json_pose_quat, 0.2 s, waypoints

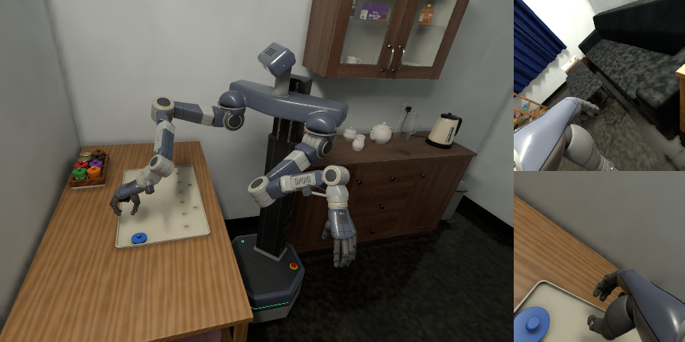R 616 -316 79, 9 -11 -99, 65 -75 14, 31, tips 15 24 124, 24 70 125, 7 70 125, -10 41 66, -21 40 59. L 421 416 146, 0 -1 -100, -77 -64 0, 96, tips 15 12 123, 21 -106 124, 4 -106 125, -13 -107 122, -28 -104 102. Base. Camera 1164 498 817, -77 -39 -50, -50 86 9
{"right": {"position": [0.616, -0.316, 0.079], "rotation": [0.067, 0.935, 0.347, 0.026], "gripper": 0.031, "thumb": [0.015, 0.024, 0.124], "index": [0.024, 0.070, 0.125], "middle": [0.007, 0.070, 0.125], "ring": [-0.010, 0.041, 0.066], "little": [-0.021, 0.040, 0.059]}, "left": {"position": [0.421, 0.416, 0.146], "rotation": [0.003, 0.906, -0.423, 0.001], "gripper": 0.096, "thumb": [0.015, 0.012, 0.123], "index": [0.021, -0.106, 0.124], "middle": [0.004, -0.106, 0.125], "ring": [-0.013, -0.107, 0.122], "little": [-0.028, -0.104, 0.102]}, "base": [0.000, 0.000, 0.000]}

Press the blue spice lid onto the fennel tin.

{"right": {"position": [0.629, -0.265, 0.072], "rotation": [0.074, 0.930, 0.359, 0.029]}, "left": {"position": [0.421, 0.415, 0.145]}}
